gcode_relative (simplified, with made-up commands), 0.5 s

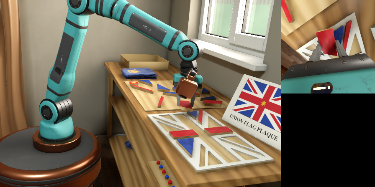R 367 -644 817, 0 1 -100, 78 -63 0, 46. Camera -480 -1409 1202, 59 75 -30, 79 -61 5

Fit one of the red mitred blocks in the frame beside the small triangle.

G91 G1 X-17.1 Y-11.6 Z-13.3 A0.0 B0.1 C11.8 S35.5
